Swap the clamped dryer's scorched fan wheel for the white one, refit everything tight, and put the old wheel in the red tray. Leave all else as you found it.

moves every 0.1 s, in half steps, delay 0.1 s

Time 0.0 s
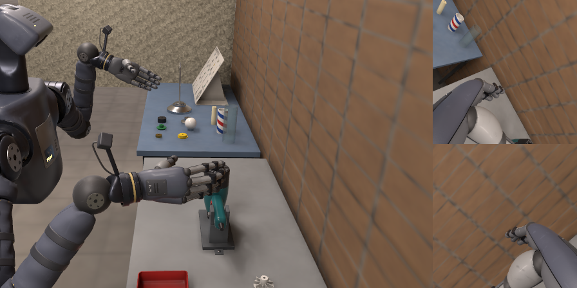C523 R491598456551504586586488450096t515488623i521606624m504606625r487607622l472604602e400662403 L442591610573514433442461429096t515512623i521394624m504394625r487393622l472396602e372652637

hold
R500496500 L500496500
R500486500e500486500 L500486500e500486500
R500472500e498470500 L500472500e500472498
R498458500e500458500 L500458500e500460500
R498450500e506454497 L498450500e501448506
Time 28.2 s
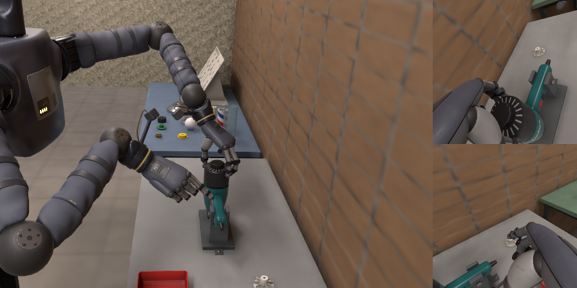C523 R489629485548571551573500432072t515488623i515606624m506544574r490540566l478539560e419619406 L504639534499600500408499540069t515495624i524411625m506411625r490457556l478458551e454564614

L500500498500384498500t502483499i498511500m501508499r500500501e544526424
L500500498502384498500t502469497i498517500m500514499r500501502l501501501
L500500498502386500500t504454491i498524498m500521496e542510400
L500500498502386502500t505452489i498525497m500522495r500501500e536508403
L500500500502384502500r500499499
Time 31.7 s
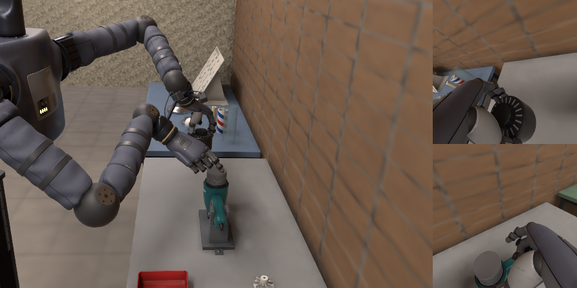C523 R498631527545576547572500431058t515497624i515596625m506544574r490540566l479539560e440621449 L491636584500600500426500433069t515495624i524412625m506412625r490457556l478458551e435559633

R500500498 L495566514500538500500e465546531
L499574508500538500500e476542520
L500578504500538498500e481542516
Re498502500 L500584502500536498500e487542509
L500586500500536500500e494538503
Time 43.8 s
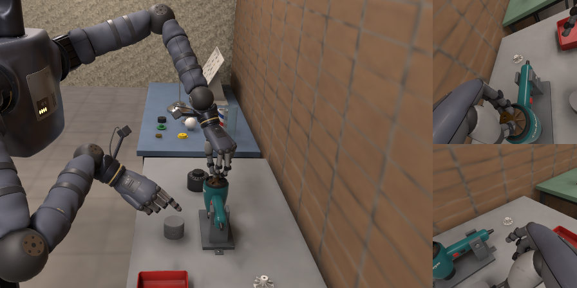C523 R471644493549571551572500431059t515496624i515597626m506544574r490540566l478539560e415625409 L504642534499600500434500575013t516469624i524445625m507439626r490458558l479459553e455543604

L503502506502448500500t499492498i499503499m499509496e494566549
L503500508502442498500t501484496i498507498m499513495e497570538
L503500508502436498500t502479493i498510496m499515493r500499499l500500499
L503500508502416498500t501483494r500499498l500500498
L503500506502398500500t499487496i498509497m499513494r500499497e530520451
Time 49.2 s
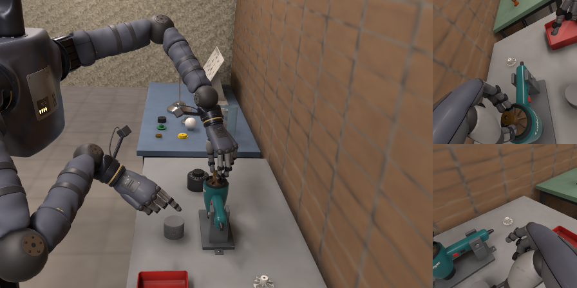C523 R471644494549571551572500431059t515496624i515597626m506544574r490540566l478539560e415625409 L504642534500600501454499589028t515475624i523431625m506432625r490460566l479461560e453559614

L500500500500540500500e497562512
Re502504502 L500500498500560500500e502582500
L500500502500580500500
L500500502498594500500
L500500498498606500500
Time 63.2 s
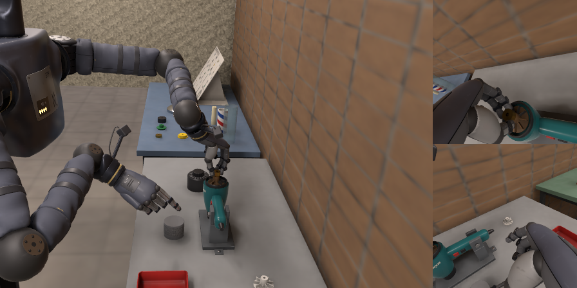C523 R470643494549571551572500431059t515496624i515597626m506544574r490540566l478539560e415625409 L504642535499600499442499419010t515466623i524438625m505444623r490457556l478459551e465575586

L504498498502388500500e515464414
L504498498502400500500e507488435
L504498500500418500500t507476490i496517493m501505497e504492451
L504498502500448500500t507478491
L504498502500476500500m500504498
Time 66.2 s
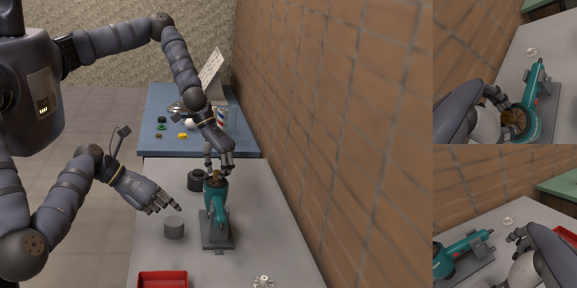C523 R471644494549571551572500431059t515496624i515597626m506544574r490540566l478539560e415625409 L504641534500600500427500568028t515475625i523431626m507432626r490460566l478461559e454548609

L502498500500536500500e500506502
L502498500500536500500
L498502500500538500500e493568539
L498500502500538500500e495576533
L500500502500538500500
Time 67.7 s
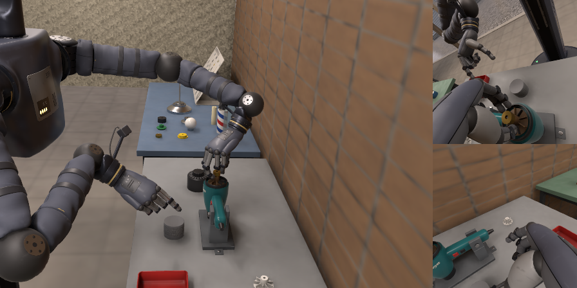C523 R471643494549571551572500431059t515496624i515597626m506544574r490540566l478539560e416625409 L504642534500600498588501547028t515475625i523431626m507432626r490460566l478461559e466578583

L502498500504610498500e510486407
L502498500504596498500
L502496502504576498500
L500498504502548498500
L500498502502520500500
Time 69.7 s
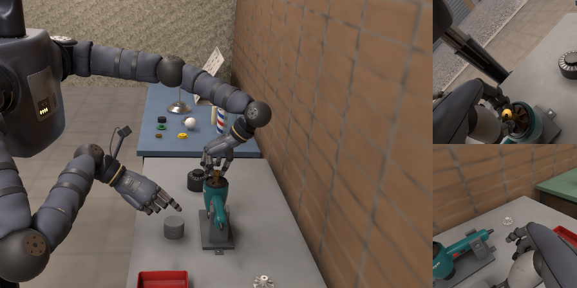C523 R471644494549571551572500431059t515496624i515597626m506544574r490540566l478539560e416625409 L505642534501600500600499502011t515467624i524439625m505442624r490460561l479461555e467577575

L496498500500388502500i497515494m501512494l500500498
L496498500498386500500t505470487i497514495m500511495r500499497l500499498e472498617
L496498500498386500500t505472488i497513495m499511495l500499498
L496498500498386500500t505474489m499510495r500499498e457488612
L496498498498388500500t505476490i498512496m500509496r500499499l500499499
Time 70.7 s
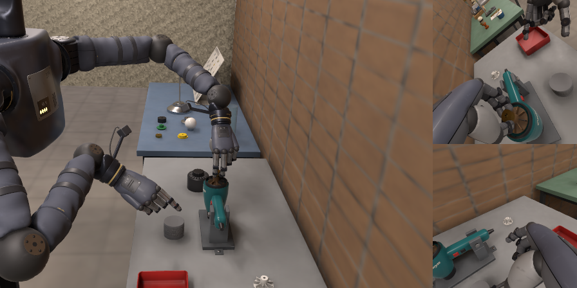C523 R471643494549571551572500431059t515496624i515597626m506544574r490540566l478539560e416625409 L505641535500600501468499595011t514467624i524439625m505442624r490458556l478458551e452565616

L498498496500446500500t505476491m501509496e499450494
L496498496500448500500t505475490i497512496e498482500
L496500496500444500500e497518508
L496500496498436500500e497544510
L498498496498430498500
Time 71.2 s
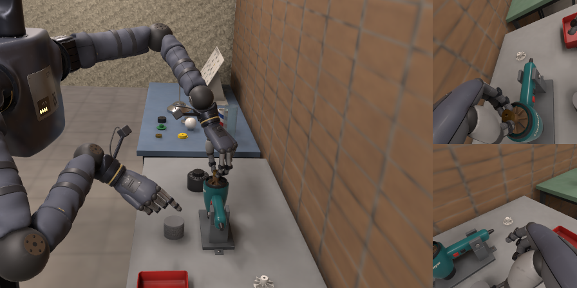C523 R471643494549571551572500431059t515496624i515597626m506544574r490540566l478539560e416625409 L504641535499600501426499567012t515467624i523439625m506441624r490457556l478458551e452563617

L498498496500422498500
L500498496500406500500t504476491i498513495
L500498496500392500500e541520436
L500498496500388498500
L500498496502388498500e543520410
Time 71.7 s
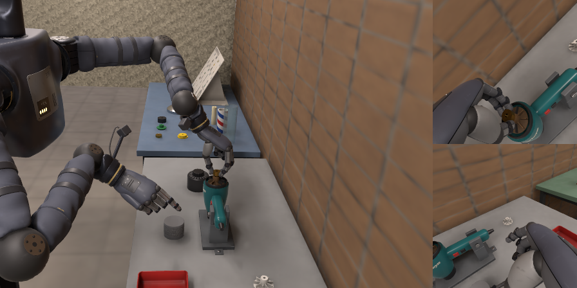C523 R470643494549571551572500431059t515496624i515597626m506544574r490540566l478539560e416625409 L504641535499600500400499491012t515467624i524439625m507441624r490457556l478458551e459570605

L502498496502386500500
L502498496500386500500e530524407
L500498498500388500500t505477491i497511496m499508496e524510410
L500500498502388500500e520480410
L500498498502388500500e516464410
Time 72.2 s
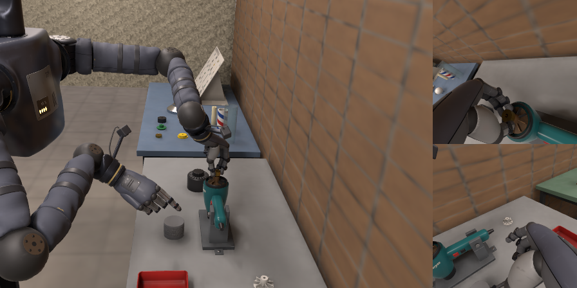C523 R471644494549571551572500431059t515496624i515597626m506544574r490540566l478539560e416625409 L504641534500600499455499410012t515467624i524439625m506442624r490457556l478458551e466573582

L502496498502396500500t504474490i498514495m500510496e508482429
L502498500500416500500t504472488i498516494m500511495e504496451
L500498500500442500500
L500498502500472500500t504474489e501496486
Li497515494m499510495
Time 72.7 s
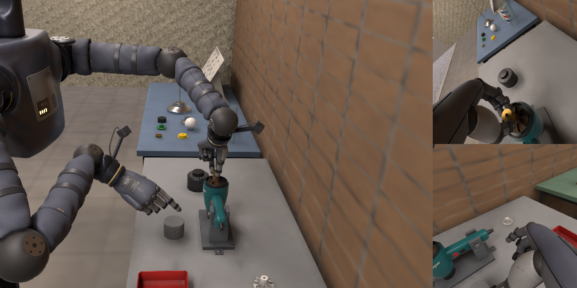C523 R471644494549571551572500431059t515496624i515597626m506544574r490540566l478539560e416625409 L504641534500600500528500404011t516466624i524439625m506441624r490457556l478458551e468571570

Lt503475490
Lt503476491i497514495
Lt502486496i498508498m500505498
L500498500500502500500t500499500i500501500m501500500
L500498500500506500500t500501500i500499500m501498500
L500500500500510500500t500502500i500497500m500497500
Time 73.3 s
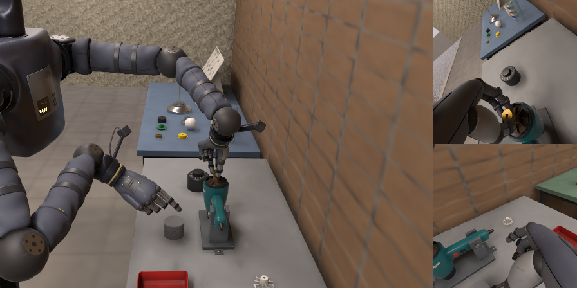C523 R471643494549571551572500431059t515496624i515597626m506544574r490540566l478539560e415625409 L504641534500600500527500404015t515469625i525438625m506440625r490457556l478458551e468570570

L500500502500524500500t500503500i500496500m500497500
L500500500500546500500t500506499i500494499m500494500r500501502l500501501
L500500500500570500500t500505500i500497500m500493501r500501504l500501503
L500498500500590500500t500503500l501502506e495464541
L500498502500604500500i499500500r500501506
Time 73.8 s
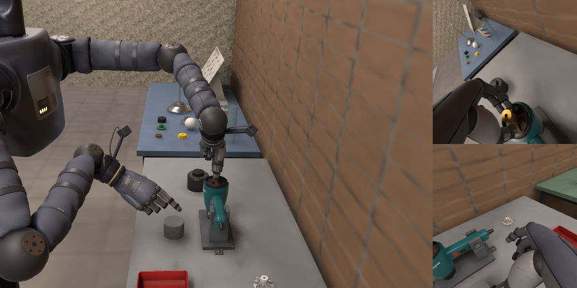C523 R471644494549571551572500431059t515496624i515597626m506544574r490540566l478539560e415625409 L505641534500600500478500403028t515475624i524432625m506432625r490459559l478460554e467565577

L500498502500608500500m501500500l500500502
L498500500500610500500r500501505l500500502e482468574
L498500500500610500500r500500502
L500500500500608500500r500500502l501501503e471476583
L500500500500608500500l500500502
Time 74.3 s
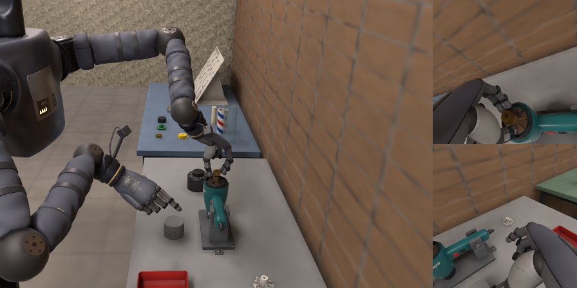C523 R471643494549571551572500431059t515496624i515597626m506544574r490540566l478539560e416625409 L504641534500600501406500467028t515475624i523432625m507432625r490460565l479461558e462557596

L500500500500610500500l500500501e463484579
L500500502498610502500
L502498502498596500500e472476543
L504498502498566500500
L502498500500544500500
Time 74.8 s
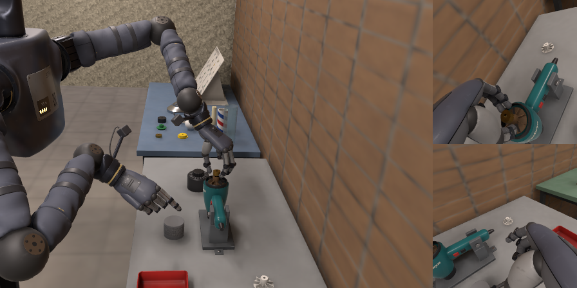C523 R471643494549571551572500431059t515496624i515597626m506544574r490540566l478539560e416625409 L504641534500600501415500552028t515475624i523432625m507432625r490460566l478461559e454552610

L502500498500536500500
L500502498498536500500e502462478
L500500502498536500500e503456470
L502498502500534500500e501482488
L502498500502534500500
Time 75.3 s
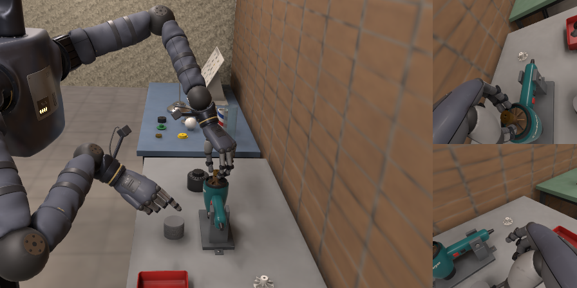C523 R471643494549571551572500431059t515496624i515597626m506544574r490540566l478539560e416625409 L504641534500600500436500577028t515475624i523432625m507432625r490460566l478461559e454545606

L500500500500534500500
L498500500500536500500e494576543
L498502502500536500500
L500500502500536500500e494566525
L500498500500540500500
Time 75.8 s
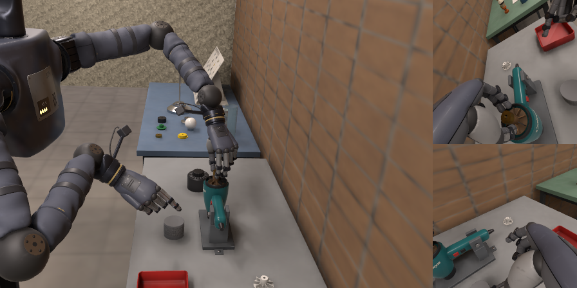C523 R471643494549571551572500431059t515496624i515597626m506544574r490540566l478539560e416625409 L504641534500600500463500593028t515475624i523432625m507432625r490460566l478461559e453561614

L500500500500556500500
L500500500500574500500
L500502500500588500500e528542453
L500500498500600500500
L500500498500608500500
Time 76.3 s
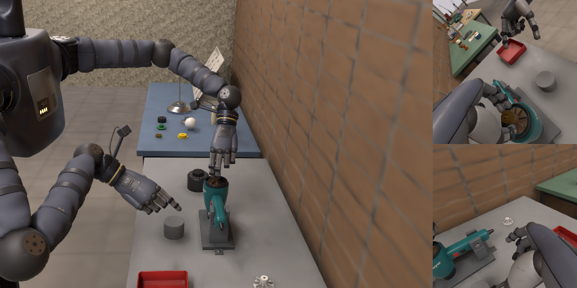C523 R471643494549571551572500431059t515496624i515597626m506544574r490540566l478539560e416625409 L504641534500600500531500595028t515475624i523432625m507432625r490460566l478461559e458573606

L500500498500610500500e543514394
L500500500500610500500
L500500500502612498500
L498502500502612498500e523500390
L500500500502612500500
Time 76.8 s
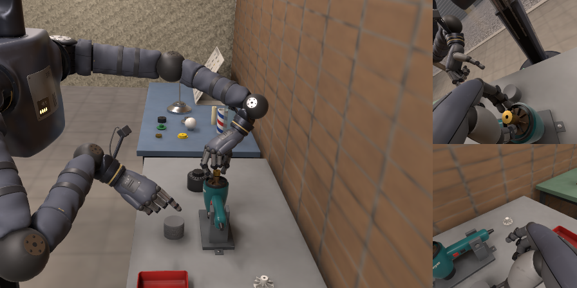C523 R471644494549571551572500431059t515496624i515597626m506544574r490540566l478539560e416625409 L504641534500600498597500524028t515475624i523432625m507432625r490460566l478461559e467576579

L502498502504602500500
L502498502504582498500e502484452
L502498502502556498500
L500498502502528498500
L500500502
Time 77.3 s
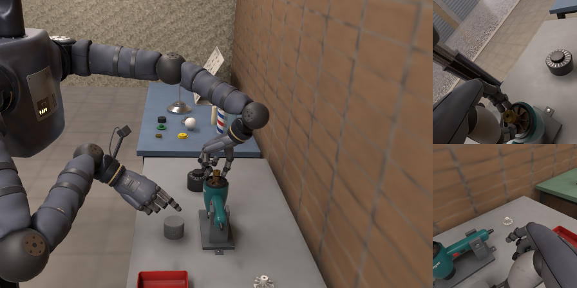C523 R471643494549571551572500431059t515496624i515597626m506544574r490540566l478539560e416625409 L504641534500600499592500461028t515475624i523432625m507432625r490460566l478461559e468574567

hold
hold
L500500500500498500500t500495500i500506500m500505500
Li500508501
L500500502500496500500t500495500i500503500m500505500
Lt500496500i500504500m500505500
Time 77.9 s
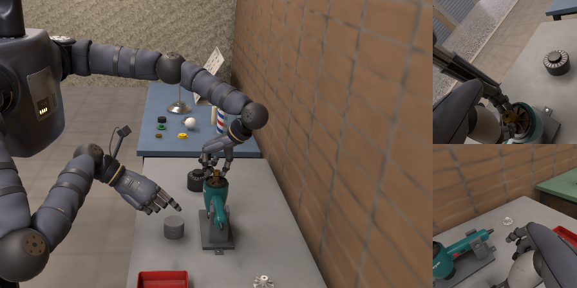C523 R471643494549571551572500431059t515496624i515597626m506544574r490540566l478539560e416625409 L504641534500600500592500462019t515471624i524438626m507436625r490460566l478461559e468574567

L500500500500494500500t500499500i500502500m500501500
L498500500500488500500t501487496i499508498m499505497r500500499l501500499
L498500500500472500500t503475490i498514495m499510494r500500497l501500497
L500500500500452500500t503475490m499510495
L498500500500424500500t504474490i497514495r500500497l501500497e498504542
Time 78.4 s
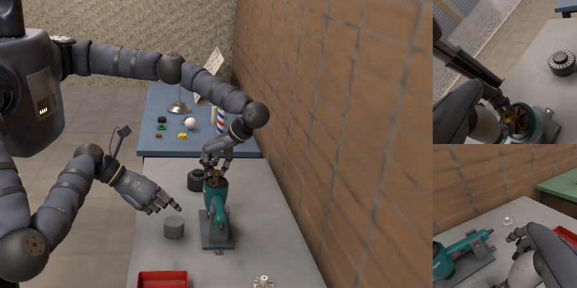C523 R471644494549571551572500431059t515496624i515597626m506544574r490540566l478539560e416625409 L505641534500600500597500477012t514468624i524440625m506441623r490460564l479461557e467575570

L498500500500400500500t504472488i497516494m500510496r500500497
L498500500500390500500t505470487i497517493l500500498
L498500500498388500500t505469486m500511495r500500497l500500498e481500610
L498500500498388500500t506471487i496515493m499510495l500500498
L496500500498388500500t506474489i495514495m499509496r499500497l500499498e460488618
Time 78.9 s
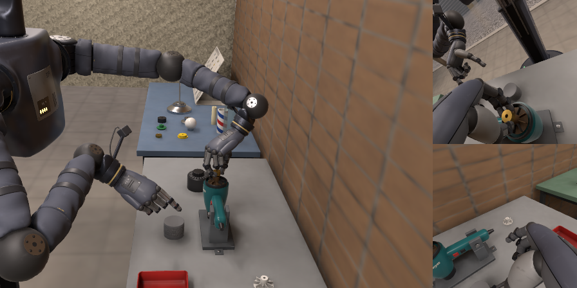C523 R471644494549571551572500431059t515496624i515597626m506544574r490540566l478539560e416625409 L505641534500600501577500564011t513467624i526441625m507441624r491460560l479461554e463576593

L496500500500388500500t506476490i496512495m499508496
L498500500500390500500t505477491m500507497r500499498l500499499e456472592
L498500498498400498500l500499499
L498500498498412498500i497514495r500499499
L498500498500424498500t505476490m500508497r500499499l500499499e484438521
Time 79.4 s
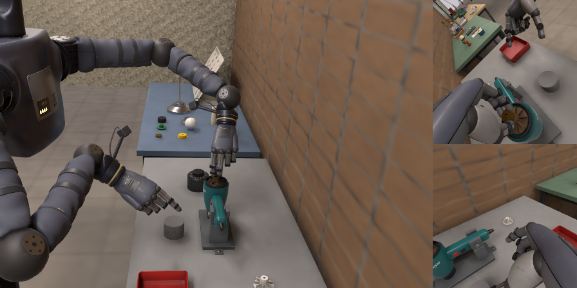C523 R471644494549571551572500431059t515496624i515597626m506544574r490540566l478539560e416625409 L505641534500600501491499600012t514467624i524440625m506441623r490459557l478459552e454568614

L498500498500440500500
L498500498500452500500e501432486
L498500496500458498500i497515494r499499499
L498500498500460498500e505436469
L496500498500460500500e502466482
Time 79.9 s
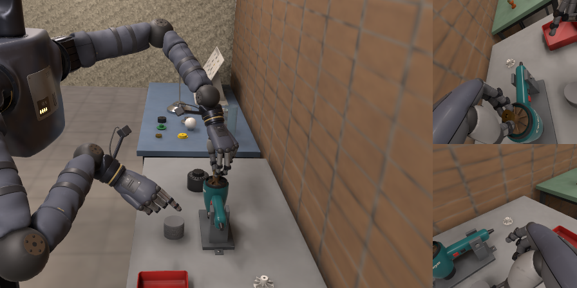C523 R471644494549571551572500431059t515496624i515597626m506544574r490540566l478539560e416625409 L505641535500600500444500583011t514467624i525440625m506441624r490458556l478458551e453551611

L496502496502452502500e500510504
L498502496502444500500e500552520
L498500498500440498500e498568524
L498500498500432498500t506475490i496514494r500499500
L500500498500412500500
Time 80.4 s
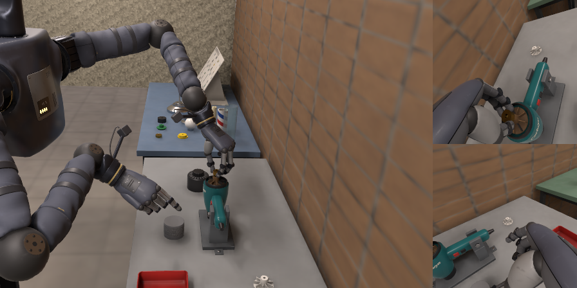C523 R471644494549571551572500431059t515496624i515597626m506544574r490540566l478539560e416625409 L504641535500600500412500548011t514467623i525440625m506441624r490458556l478458551e454561613

L500500496500396500500
L500500498502390500500t506474489i497517493m500509496e542518424
L500500498502388500500t506473488
L500500498502388500500m500509496e538514404
L500500498502388500500t505473488e532514405
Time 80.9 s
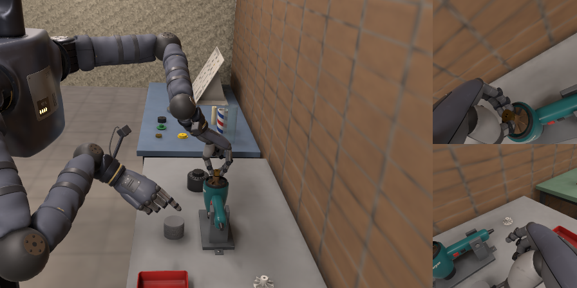C523 R471643494549571551572500431059t515496624i515597626m506544574r490540566l478539560e416625409 L504641535499600499410499456011t516467623i525440625m506441624r490457556l478458551e463566595

L502500498502388500500
Re498498498 L502500498502388500500e517526418
L500500498502388502500t505474489e513502419
L502500500502394502500e510492427
L502500500502412500500
